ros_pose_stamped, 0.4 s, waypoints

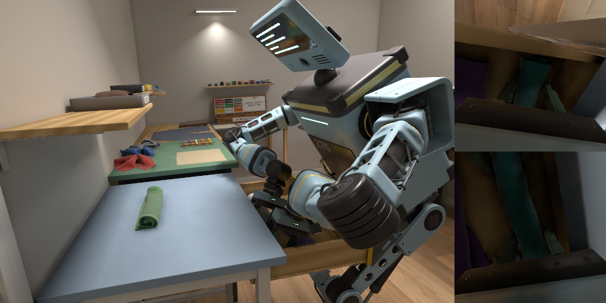R 373 11 672, 43 27 -86, 89 0 45, 49. L 362 143 671, 42 -3 -91, 91 0 42, 51. Base. Camera 614 795 1162, -17 -95 -25, -98 19 -5
right_pose: {position: {x: 0.3728, y: 0.0106, z: 0.6721}, orientation: {x: 0.660, y: 0.704, z: 0.254, w: 0.068}}
right_gripper: {position: 0.0490}
left_pose: {position: {x: 0.3621, y: 0.1432, z: 0.6712}, orientation: {x: 0.692, y: 0.688, z: 0.142, w: 0.164}}
left_gripper: {position: 0.0506}
base: {forward: 0.0000, left: 0.0000, turn_left: 0.000}

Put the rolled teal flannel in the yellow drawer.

right_pose: {position: {x: 0.3705, y: 0.0105, z: 0.6733}, orientation: {x: 0.660, y: 0.704, z: 0.253, w: 0.066}}
right_gripper: {position: 0.0605}
left_pose: {position: {x: 0.3619, y: 0.1432, z: 0.6739}, orientation: {x: 0.693, y: 0.687, z: 0.141, w: 0.164}}
left_gripper: {position: 0.0626}
base: {forward: -0.0008, left: 0.0010, turn_left: 0.000}
